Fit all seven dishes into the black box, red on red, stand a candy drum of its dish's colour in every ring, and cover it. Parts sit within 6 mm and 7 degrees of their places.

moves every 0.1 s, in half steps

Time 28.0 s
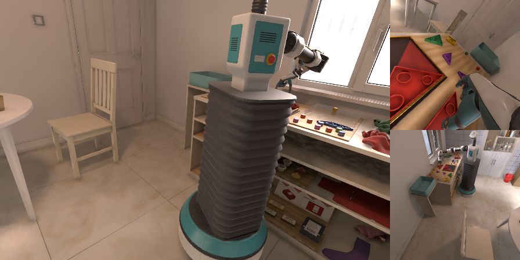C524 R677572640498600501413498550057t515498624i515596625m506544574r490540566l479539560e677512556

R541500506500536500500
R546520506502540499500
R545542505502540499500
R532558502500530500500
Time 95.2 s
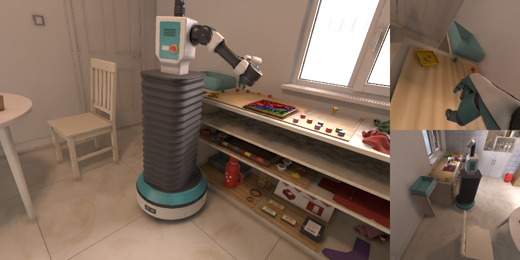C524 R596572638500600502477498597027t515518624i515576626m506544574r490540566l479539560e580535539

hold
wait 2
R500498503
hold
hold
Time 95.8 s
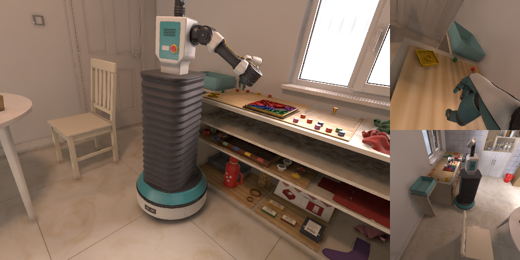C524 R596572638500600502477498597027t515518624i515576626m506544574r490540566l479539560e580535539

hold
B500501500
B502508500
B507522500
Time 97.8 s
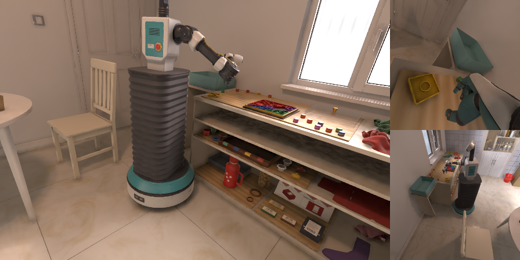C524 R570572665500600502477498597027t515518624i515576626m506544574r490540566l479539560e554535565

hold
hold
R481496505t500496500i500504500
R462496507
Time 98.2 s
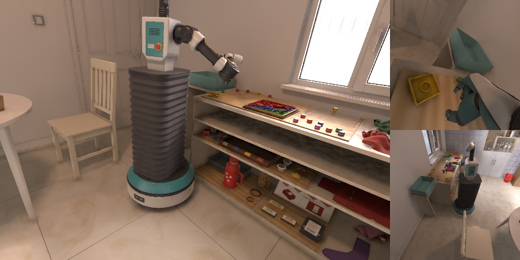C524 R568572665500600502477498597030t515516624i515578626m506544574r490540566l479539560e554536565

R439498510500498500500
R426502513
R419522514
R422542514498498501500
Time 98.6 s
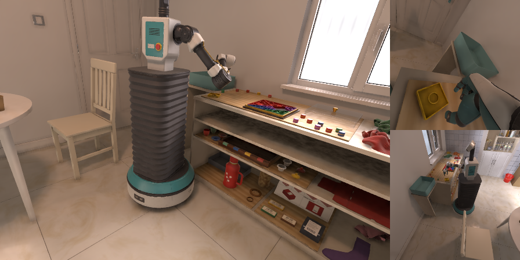C524 R555575667500600502476498597032t515514624i515580626m506544574r490540566l479539560e545548569

R443558510
R467558506
R487548503499500498500
R496532501
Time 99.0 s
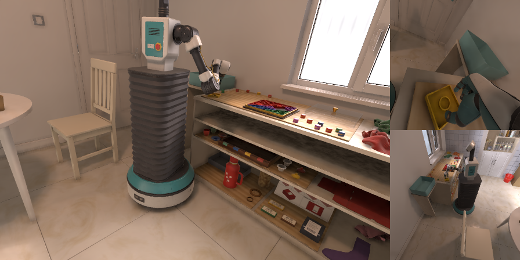C524 R549584668499600502476498597032t515514624i515580626m506544574r490540566l479539560e529561574

R498516501
R498508501
hold
hold
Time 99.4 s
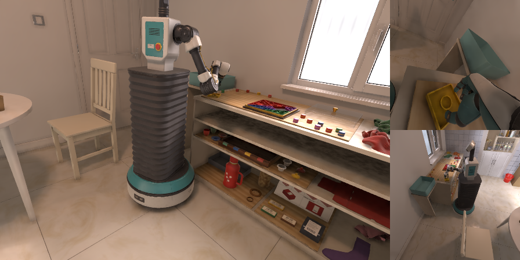C524 R549587668499600502476498597032t515514624i515580626m506544574r490540566l479539560e527562575

hold
R497498500500490500500
R496498501500480500500
R496498501500474500500
R497500503502476499500
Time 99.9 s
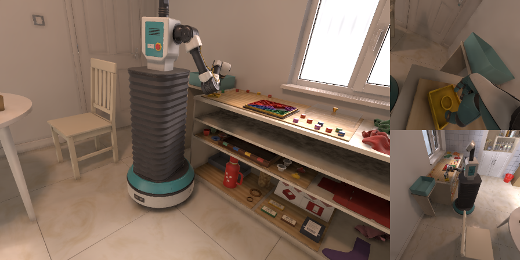C524 R549587668499600501468498595032t515514624i515580626m506544574r490540566l479539560e530561575

R497512503500484500500
R497522500
R497528500
R497528500
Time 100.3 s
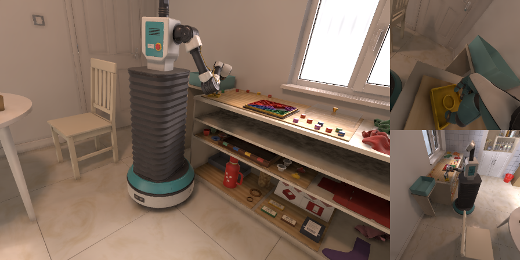C524 R548591668499600501459498591032t515514624i515580626m506544574r490540566l479539560e529561576

R498524501
R498518501
R498512501
hold
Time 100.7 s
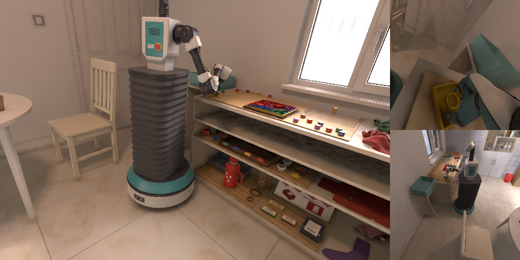C524 R548595668499600501459498591032t515514624i515580626m506544574r490540566l479539560e526563577

R498502501
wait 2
Rt501506500i500495500
hold
Rt500506500
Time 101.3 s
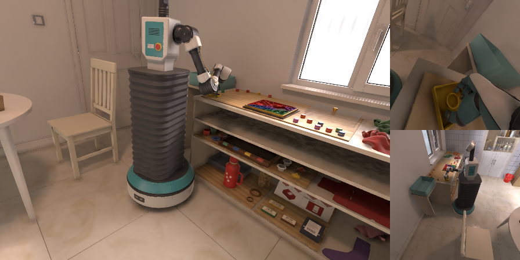C524 R548595668499600502459498591029t515517625i515577626m506544574r490540566l479539560e526563577

Rt500505500i500495500
Ri500494500
Rt500504500
Rt500505500i500494500
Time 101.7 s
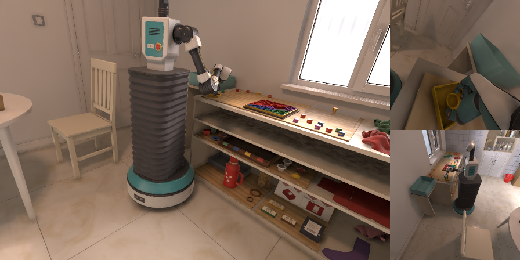C524 R548595668499600502459498591023t515520625i515573626m506544574r490540566l479539560e526563577

Rt500505500i500493500
Rt500501500
Rt500504499i500495499
Rt501508498i501491498m500500497r500500498l500500498
R499502498r500500497l500500497
R499490498t500509499i501491498m500500497
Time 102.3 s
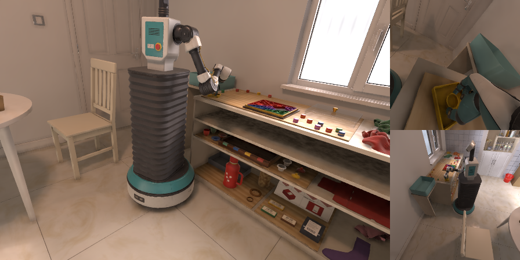C524 R548595668499600502459498591020t515522624i515570626m506544572r491540564l479539558e526563577

R499470498m500500497r500500497l501500497
R508442504502502499500
R522416508502506499500m500500497r500500497l500500498
R551408513500514500500t501509498m500500497r499500497l500500498
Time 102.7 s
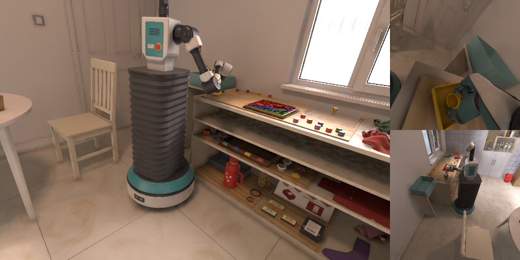C524 R550586668500600502461498592020t515522625i515570626m506544569r491540561l479539555e533559576

R583414518500522500500
R612434518500528500500m500500497r500501498l500501498
R628454510500534500500
R634474497500536500500
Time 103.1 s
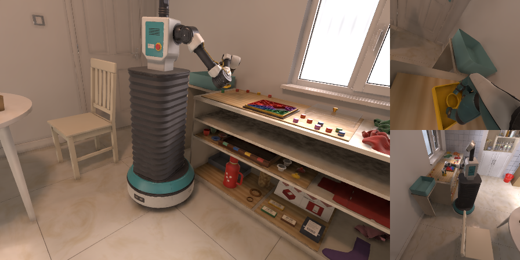C524 R570574671500600502477498597020t515522624i515570626m506544565r490541558l479540553e548548577

R636486483500538500500m500501499r499502499l500501499
R634492469500538500500
R629496453500538500500
R623496439500538497500
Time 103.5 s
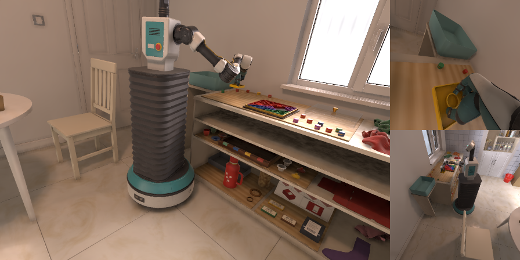C524 R596572666499600502502498600020t515522624i515570626m506545564r490542557l478541552e556537574

R616496427500538497500
R601496424500534497500
R583496428500528500500
R557496444500520500500
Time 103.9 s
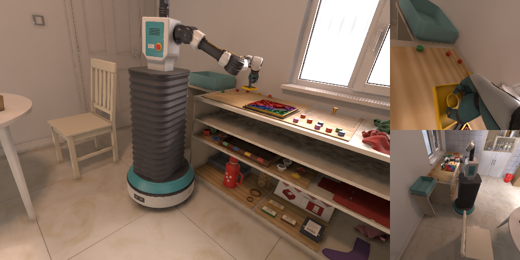C524 R617572652500600502524498597020t515522624i515570626m506545564r490542557l478541552e561524565

R537496460499514498500
R518496475499508498500
R509496485
hold
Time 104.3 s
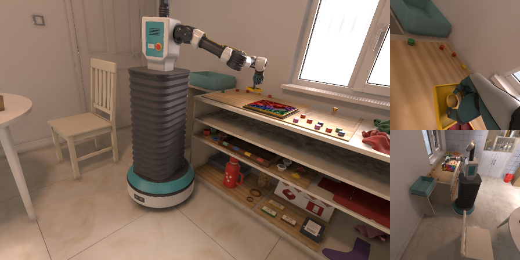C524 R623572646500600502531498595020t515522624i515570626m506545564r490542557l478541552e563518562

hold
hold
hold
hold
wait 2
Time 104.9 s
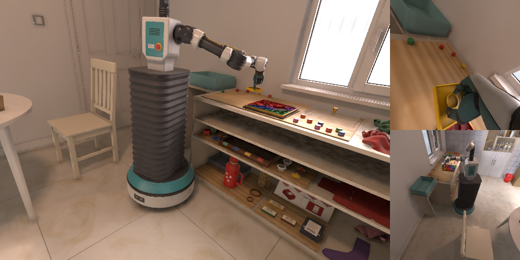C524 R623572646500600501531498595020t515522624i515570626m506545564r490542557l478541552e563518562

R496496498
Rt499508498
hold
hold
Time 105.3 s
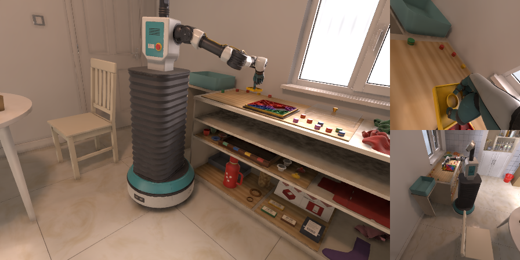C524 R623572646500600502531498595020t514522624i515570626m506545564r490542557l478541552e563517562

B500500499
B499495489
B497488472
B495480454
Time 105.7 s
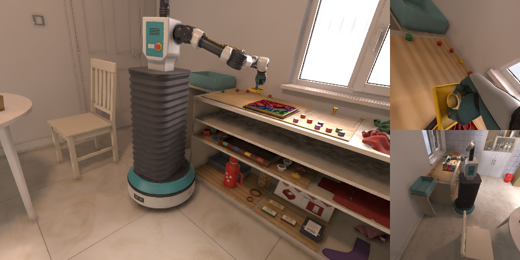C524 R625572639501600501534499594020t514522624i515570626m506545564r490542557l478541552e563517556

B494477445
R499496496 B494477446
B496482458
Rt501509499 B498490476
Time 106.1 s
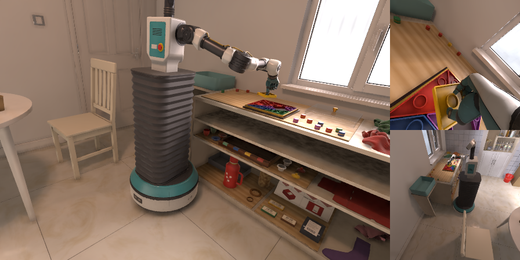C524 R635572602500600502549498587020t514522624i515570626m506545564r490542557l478541552e560517534

hold
hold
hold
hold
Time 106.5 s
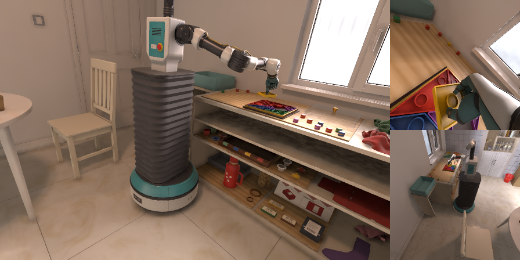C524 R634572603501600501549499587020t514522624i515570626m506545564r490542557l478541552e560517532

hold
hold
hold
hold
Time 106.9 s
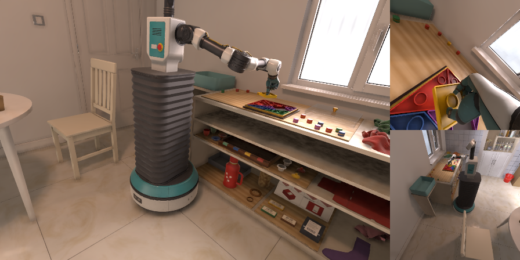C524 R635572602501600502549498587020t514522624i515570626m506545564r490542557l478541552e560517532

R511496491500506500500
R531496478500512500500
R555496463500518500500
R572498455499522498500
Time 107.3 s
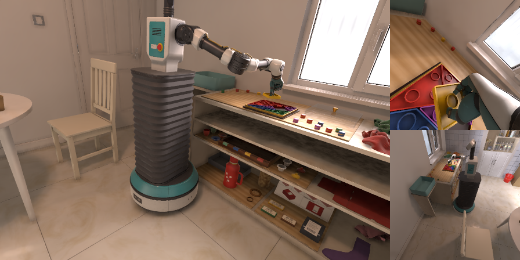C524 R642572597501600502556498583020t514522624i515570626m506545564r490542557l478541552e560520534

R584512448499528498500
R583530446499528498500
R560550460500522500500
R537560476499514498500
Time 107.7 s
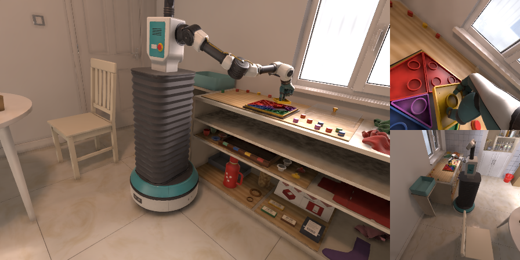C524 R656578589500600502568499573020t514522624i515570626m506545564r490542557l478541552e563528548

R514550492
R502534496t502509498
R496516498
R496506498
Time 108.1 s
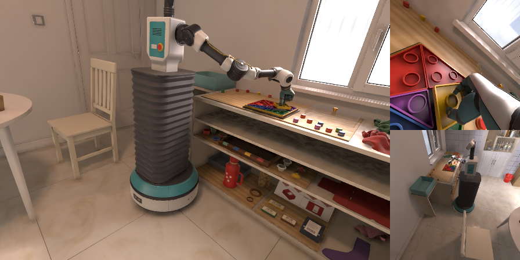C524 R658586587501600501570498571020t516522624i515570626m506545564r490542557l478541552e563531553

R497500500
hold
hold
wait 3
R494494499
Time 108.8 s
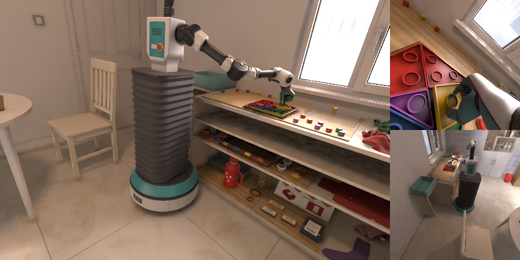C524 R658587587501600501570498571020t516522624i515570626m506545564r490542557l478541552e563531554

Rt500508499
hold
R496494498
hold
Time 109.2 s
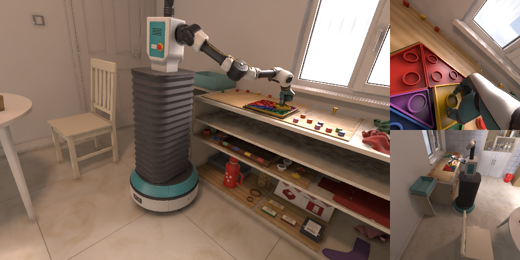C524 R658587587501600501570498571020t516522625i515570626m506545564r490542557l478541552e563531553

hold
hold
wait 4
R495496504500494500500
R493496508500486500500
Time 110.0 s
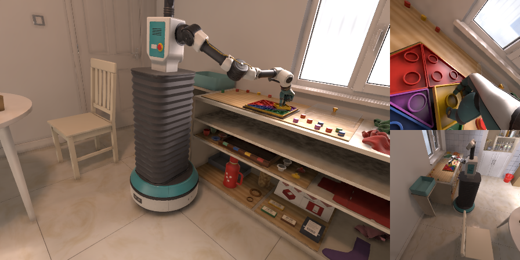C524 R658587587501600501568499573020t516522625i515570626m506545564r490542557l478541552e563531554

R493500508
R495504504502494499500
R496510501
R494510499t499509498
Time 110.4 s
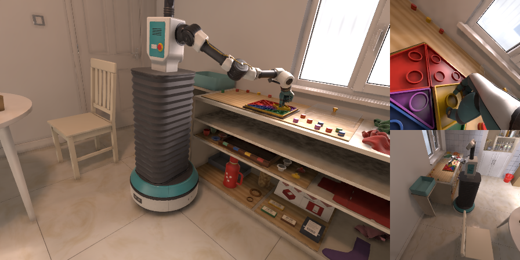C524 R658589588501600502565498576020t516522625i515570626m506545564r490542557l478541552e564531556

R494510499
R494508499
R496508501
R496506501
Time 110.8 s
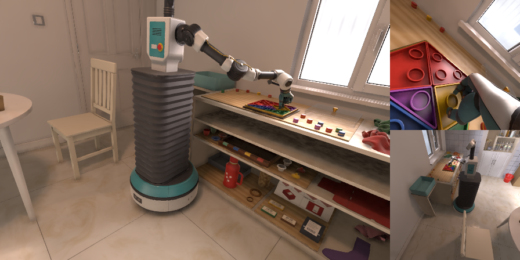C524 R658591588501600502565498576020t514522624i515570626m506545564r490542557l478541552e564532557

R496504501
R496502501
R496500498
R496500498
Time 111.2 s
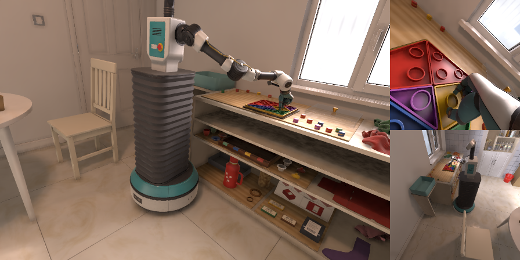C524 R658593588501600502565498576020t514522624i515570626m506545564r490542557l478541552e564532559

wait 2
R496496501t501506499i501493499
R496494501t500502500i500498500
Rt500499500i500501500
R494490499t500497500i500503500
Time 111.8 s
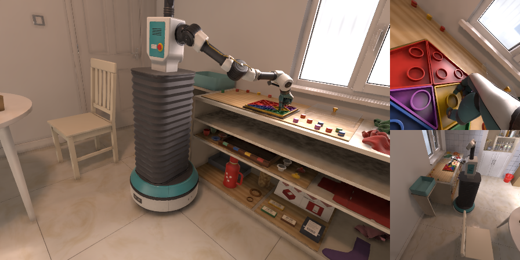C524 R658593588501600502565498576021t514521624i515571626m506545564r490542557l478541552e564532559

R494480499t500495500i500505500
R493466503500498500500t500494500i500507500m500499505r500499504l500500502
R482454519500494500500t500497500i500505500m500500506l500499503
R467448542500488500500m500500506
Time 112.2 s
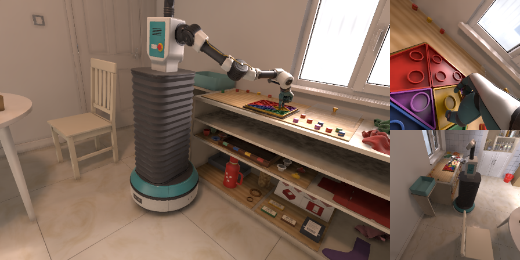C524 R657588589501600502564498577030t514516624i515578626m506544568r490541560l478541554e564531556

R444458571500478500500t501500500m500499505r500500502l500500502
R427476595500470500500m500499504r500500502l501498503
R420490608500466500500i500499500r500500502l501498503
R418496612500464500500r500500502l501499503
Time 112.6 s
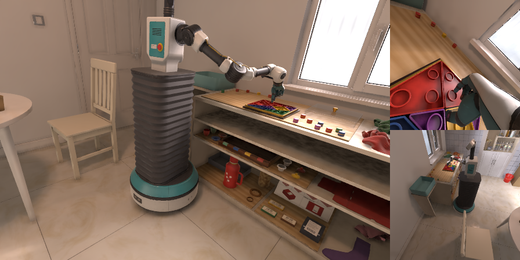C524 R645583606501600502550498587030t515516624i515578626m506543573r490541563l478539557e561535552

R420496611500464500500m500500501r500500502
R418496612501464502500r500500502
R421496610501466502500l500500501
R420496611500466500500r500499501
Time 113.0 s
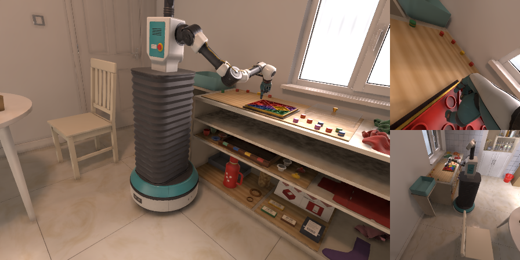C524 R630583627501600502528498596030t515516624i515578626m506543574r490541565l479539559e557543562

R421496610500466500500
R420496611500466500500
R420496611500464500500
R420496611500464500500
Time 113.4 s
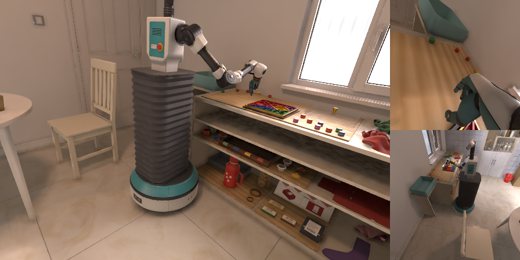C524 R615583649501600502505498600030t515516624i515578626m506543574r490540566l478539560e552550579

R421496610500466500500
R420496611501466502500
R420496608500466500500
R418496609500466500500
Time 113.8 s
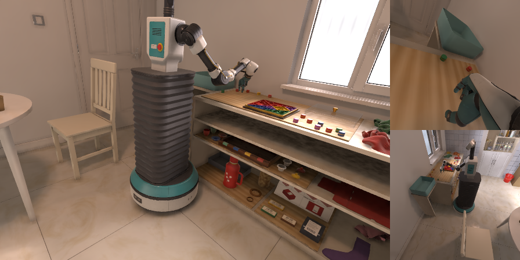C524 R600583670500600502482498598030t515516624i515578626m506543574r490540566l478539560e546551600

R420496608500466500500
R420496611500466500500
R421496610500466500500
R422496607500466500500
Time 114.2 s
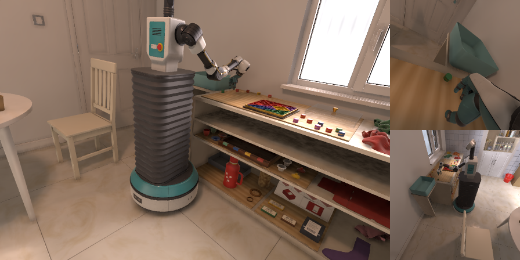C524 R587583689499600502462498593030t515516624i515578626m506543574r490540566l478539560e539546619

R432500594500470500500
R444506574502476499500
R462512549502484499500
R477514529
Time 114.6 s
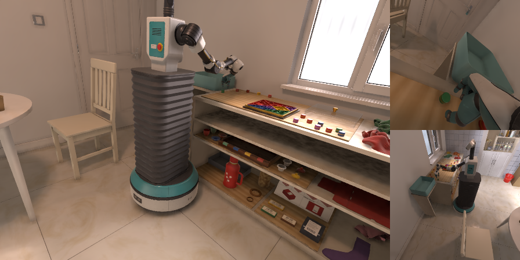C524 R574585707499600501445498583030t515516624i515578626m506543574r490540566l478539560e535536632

R489510512500496500500
R493506503
R497500500
hold
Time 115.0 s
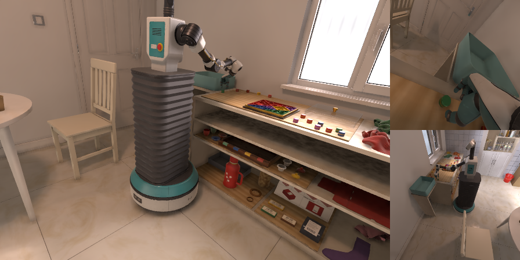C524 R573587709499600501443498582030t515516624i515578626m506543574r490540566l478539560e535534634

hold
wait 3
R499498498
hold
hold
